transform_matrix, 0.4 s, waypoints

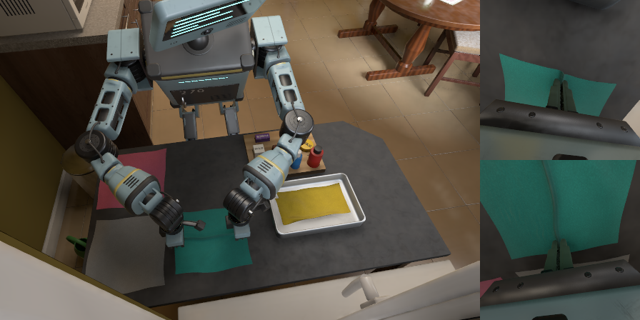R 623 -142 14, 0 0 -100, 100 1 0, 3. L 628 61 14, 1 0 -100, 100 0 1, 3. Base. Camera 975 21 925, -58 7 -81, 14 99 -1
right matrix: -0.010 1.000 0.004 0.623 1.000 0.010 0.000 -0.142 0.000 0.004 -1.000 0.014; gripper: 0.003
left matrix: -0.001 1.000 0.009 0.628 1.000 0.001 0.001 0.061 0.001 0.009 -1.000 0.014; gripper: 0.003
base: 0.000 0.000 0.000

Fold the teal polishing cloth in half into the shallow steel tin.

right matrix: -0.009 1.000 0.004 0.624 1.000 0.009 -0.003 -0.143 -0.003 0.004 -1.000 0.025
left matrix: -0.001 1.000 0.008 0.628 1.000 0.001 0.001 0.061 0.001 0.008 -1.000 0.027
